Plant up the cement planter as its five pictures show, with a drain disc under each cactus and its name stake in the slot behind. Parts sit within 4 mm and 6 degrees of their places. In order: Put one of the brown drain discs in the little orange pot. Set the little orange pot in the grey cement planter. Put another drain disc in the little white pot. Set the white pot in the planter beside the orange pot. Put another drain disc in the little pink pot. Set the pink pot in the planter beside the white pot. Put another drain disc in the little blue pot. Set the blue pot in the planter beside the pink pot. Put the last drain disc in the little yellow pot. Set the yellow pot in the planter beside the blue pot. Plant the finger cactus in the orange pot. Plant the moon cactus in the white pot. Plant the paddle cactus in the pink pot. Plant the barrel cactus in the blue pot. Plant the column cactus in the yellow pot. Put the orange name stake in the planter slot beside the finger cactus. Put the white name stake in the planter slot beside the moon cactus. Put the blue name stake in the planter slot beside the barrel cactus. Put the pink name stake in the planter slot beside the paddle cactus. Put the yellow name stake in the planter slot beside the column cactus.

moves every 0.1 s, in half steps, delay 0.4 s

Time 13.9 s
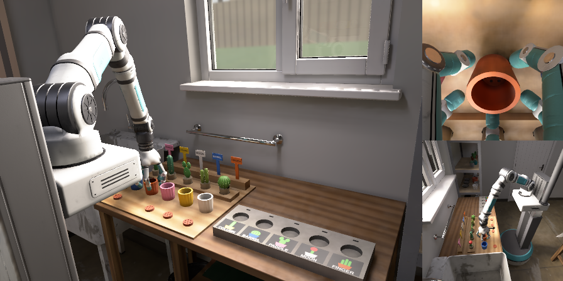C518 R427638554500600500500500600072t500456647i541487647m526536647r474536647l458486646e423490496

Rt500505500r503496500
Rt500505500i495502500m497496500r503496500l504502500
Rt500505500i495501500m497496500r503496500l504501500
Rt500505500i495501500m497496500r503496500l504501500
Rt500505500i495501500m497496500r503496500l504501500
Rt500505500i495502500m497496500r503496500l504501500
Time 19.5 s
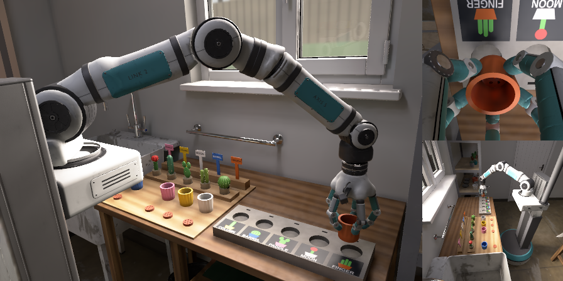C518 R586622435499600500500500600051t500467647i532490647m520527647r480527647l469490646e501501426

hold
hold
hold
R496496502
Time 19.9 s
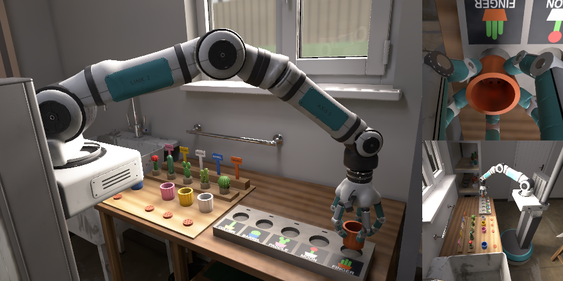C518 R587626434500600500500500600051t500467647i532490647m520527647r480527647l469490646e503506425

R493496502
hold
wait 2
R497508500
R497518500
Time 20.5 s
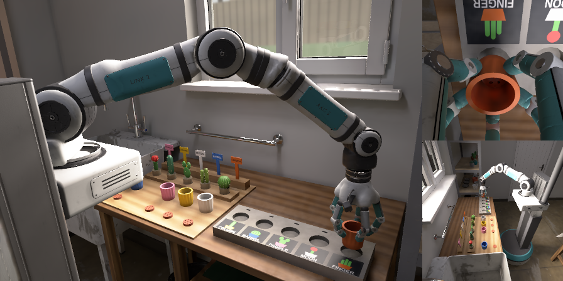C518 R587626434500600500500500600051t500467647i532490647m520527647r480527647l469490646e503506426

R497524500
R497526500
R496522499
R499514499
R499512499
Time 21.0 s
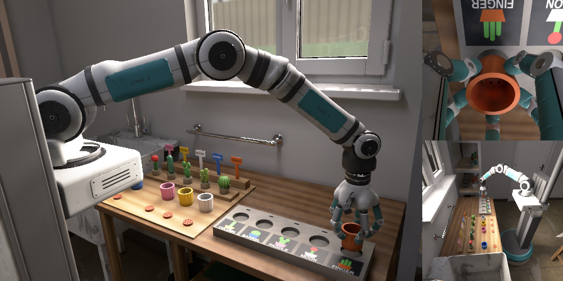C518 R587628435500600500500500600051t500467647i532490647m520527647r480527647l469490646e503507426

R497510500
hold
hold
R497500500t500509497i488503496m492489495r509491496l511503496
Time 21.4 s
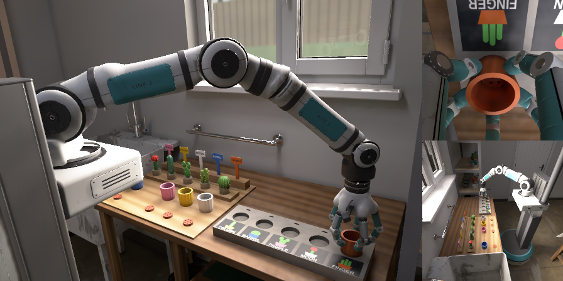C518 R587634434500600500500500600051t500467647i532490647m520527647r480527647l469490646e504511426

Rt500503499i496501499m497496499r503497499l504501499
Rt500499500i501500500m500501500r499500500l499500500
hold
Rt500499500m500501500r500501500l499500500
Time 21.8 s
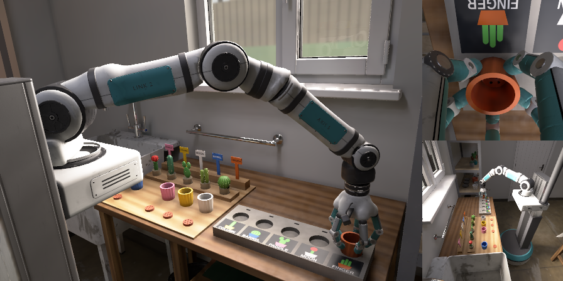C518 R587635435500600500500500600051t500467647i532490647m520527647r480528647l469490646e504512426

Rt500499500i501500500m501500500r500501500
Rt500497500i503499500m502502500r499503500l497499500
Rt500494500i506498500m504505500r497505500l494498500
Ri504498500r497504500l494498500
Rm502503499r498502499l497499500
Rt500500499
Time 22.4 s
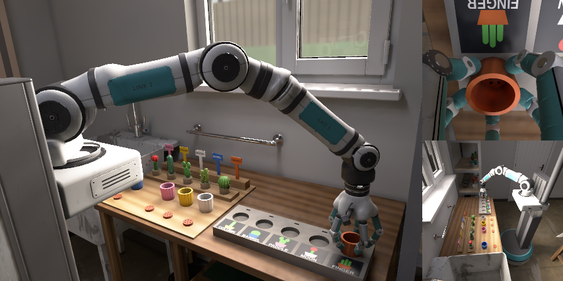C518 R587635435500600500500500600055t500465647i534489647m521529647r479529647l467489646e504513426

hold
hold
hold
R499474499t500501500i498501499m499499500r501499500l501500500
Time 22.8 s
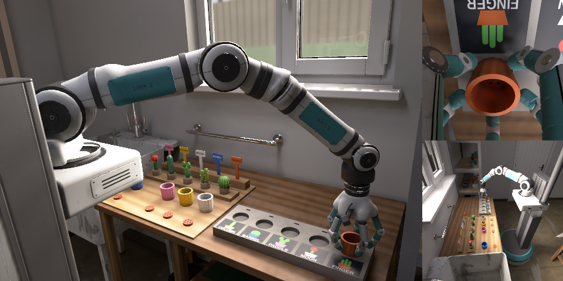C518 R587635435500600500500500600066t500459647i538487647m524533647r476533646l461488646e504513426

R494446500t500504500i495502499m497497500r503497500l504501500
R483422506i495502500
R468416514t500504500i496501500m497497500r502497500l504501500
R443434526t500504500i496501500m498496500r502497500l504501500
R419462537t500504500m498496500r502497500l504501500
R408488543m498496500r502497500l504501500
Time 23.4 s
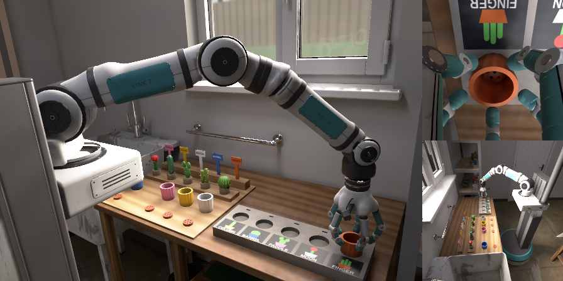C518 R586630434500600500500500600063t500461646i537488646m523532646r477532646l462488646e503508426

R406506546t500501500i498501500m499498500
R403514546t500505499i492503498m496494498r504494498l507503498
R404514545t500500501i499500500m499500500r501499500l500501500
R404514545t500502499i497501499m497497499r502497499l504502499
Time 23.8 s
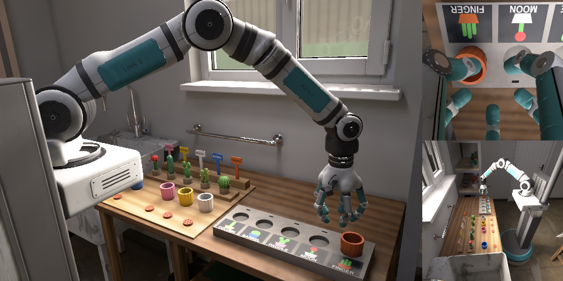C518 R575617440500600500500500600053t500466646i532490646m520528646r479529646l467489646e496489428

R404516545t500498501i503499501m501502501r499501501l497499501
R406516546r499501501l498499501
R407514545
R405514543
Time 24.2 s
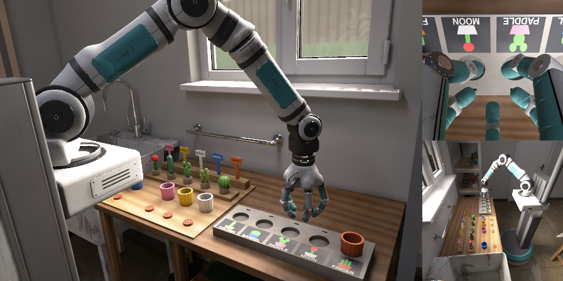C518 R554619450500600500500500600044t500470646i527491645m518524645r482525645l472491646e489479434

R404514545
R404516545
R407516545
R407516545
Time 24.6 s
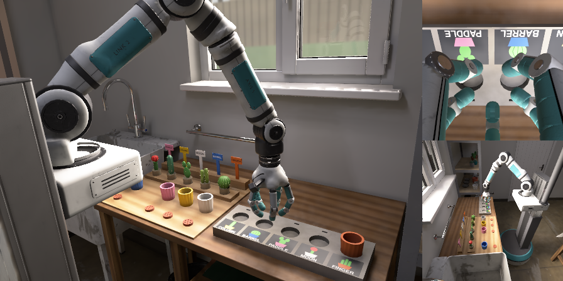C518 R533623460500600500500500600047t500468647i530490646m518525646r482525646l470490647e482474441

R405514543
R405514543
R405516543
R405516543
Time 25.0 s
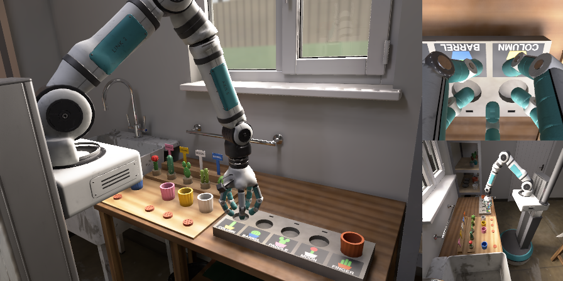C518 R512627470500600500500500600047t500468647i530490646m518526646r481526646l470490647e476471449

R408516543
R413520542
R424524536
R454532520
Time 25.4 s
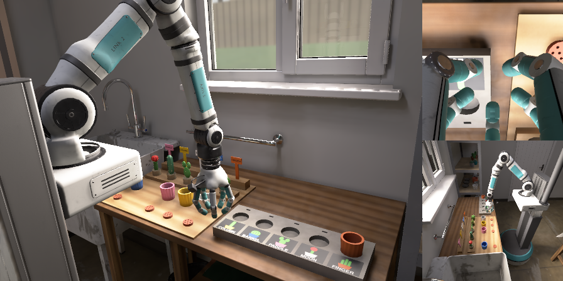C518 R491630480500600500500500600047t500468647i530490646m518526646r481526646l470490647e468470460

R485534505
R500522500
hold
hold
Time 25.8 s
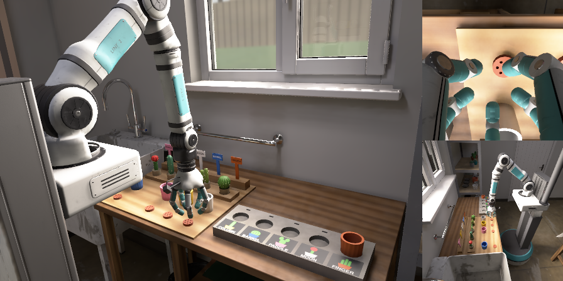C518 R472635489501600500500500600047t500468647i530490646m518526646r481526646l470490647e459473471

hold
hold
hold
R504500496
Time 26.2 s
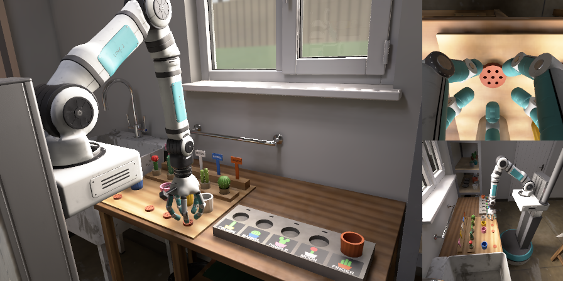C518 R470640490500600500500500600047t500468647i530490646m518526646r481526646l470490647e459477475

hold
hold
hold
R499512499
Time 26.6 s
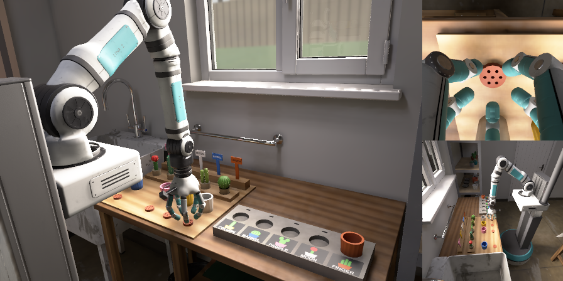C518 R470640490500600500500500600047t500468647i530490646m518526646r481526646l470490647e459477475

R497526500
R497528500
R499522499
R500510497
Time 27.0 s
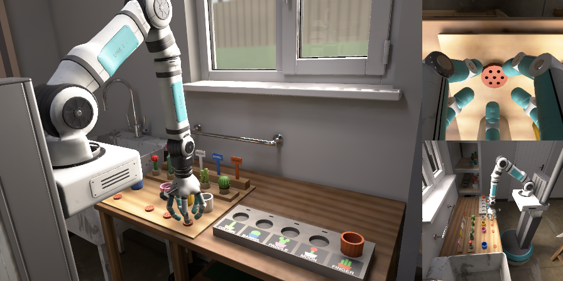C518 R470641490500600500500500600047t500468647i530490646m518526646r481526646l470490647e460477475

hold
R501502499
hold
Rt500502500i499500500m500499500r501499500l501500500
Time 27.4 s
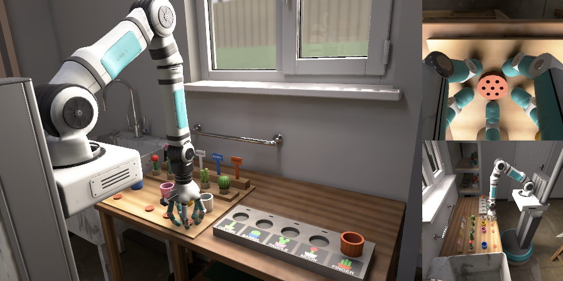C518 R470646490500600500500500600047t500468647i530490646m518526646r481526646l470490646e461482478

Rt500505500i496501500m498496500r503496500l505501500
hold
Rt500505500i496501500m497497500
Rt500505500i496501500m497497500r503496500l505501500
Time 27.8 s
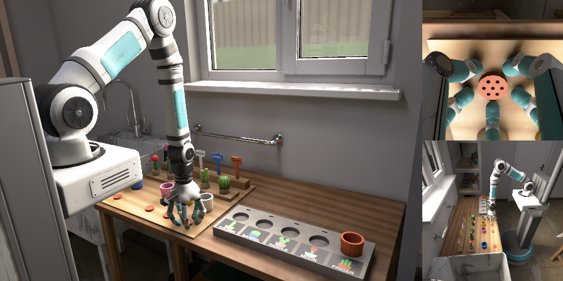C518 R470646490500600500500500600047t500468647i530490646m518526646r481526646l470491646e461483478

Rt500505500i496501500m497497500l504501500
Rt500505500i496502500m497496500r503496500l504502500
Rt500505500i496502500m497496500r503496500l505502500
Rt500502499i499501499m499499499r501499499l501501499
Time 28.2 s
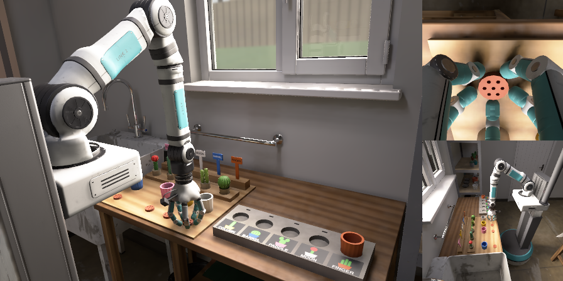C518 R470646490500600500500500600039t500473647i526491646m516522646r484522646l474492646e461483478

Rt500505497i494502497m496495497r504495497l506502497
Rt500506497i492502496m495493496r505493496l508502496
hold
Ri493502497l507502497
